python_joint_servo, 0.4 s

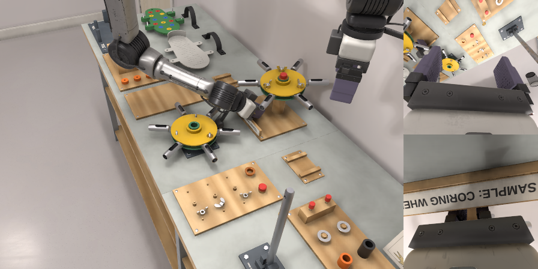R joints -20 -8 -19 96 36 -54 107, 286 61 31, 28 74 -62, -94 35 0, 18. L joints 73 -10 -65 57 60 -103 80, 579 -120 375, 0 0 -100, 36 -93 0, 94. Torso joints 506. Base. Camera 754 -727 756, -49 54 -68, 74 68 0
right.servo_j([-0.351, -0.146, -0.328, 1.678, 0.623, -0.937, 1.866])
right.gripper.move(0.018)
left.servo_j([1.278, -0.170, -1.135, 0.993, 1.054, -1.790, 1.402])
left.gripper.move(0.094)
torso.move(0.506)
base.move(0.000, 0.000, 0.000)

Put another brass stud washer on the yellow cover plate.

right.gripper.move(0.033)
